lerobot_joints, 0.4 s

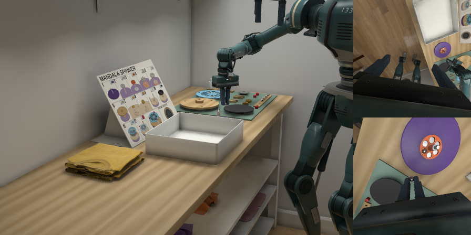R joints 26 58 -38 105 -119 90 -51, 402 -334 81, -1 2 -100, 99 -12 -1, 12. L joints 128 9 -110 62 -51 97 -132, 507 51 478, 0 0 -100, 0 -100 0, 110. Torso joints 446. Base. Camera 1766 1499 668, -50 -82 -28, -86 52 0
{"right_j1.pos": 25.5, "right_j2.pos": 57.5, "right_j3.pos": -37.7, "right_j4.pos": 104.8, "right_j5.pos": -118.8, "right_j6.pos": 89.8, "right_j7.pos": -50.8, "right_grip.pos": 10, "left_j1.pos": 128.0, "left_j2.pos": 9.5, "left_j3.pos": -110.3, "left_j4.pos": 62.1, "left_j5.pos": -51.4, "left_j6.pos": 97.2, "left_j7.pos": -131.7, "left_grip.pos": 100, "t1.pos": 446.1, "forward.pos": 0.0, "left.pos": 0.0, "turn_left.pos": 0.0}

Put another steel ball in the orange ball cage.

{"right_j1.pos": 35.5, "right_j2.pos": 46.7, "right_j3.pos": -42.4, "right_j4.pos": 92.4, "right_j5.pos": -123.7, "right_j6.pos": 93.5, "right_j7.pos": -53.5, "right_grip.pos": 0, "left_j1.pos": 128.0, "left_j2.pos": 9.5, "left_j3.pos": -110.3, "left_j4.pos": 62.1, "left_j5.pos": -51.4, "left_j6.pos": 97.2, "left_j7.pos": -131.7, "left_grip.pos": 100, "t1.pos": 446.1, "forward.pos": 0.1, "left.pos": 0.1, "turn_left.pos": 0.0}
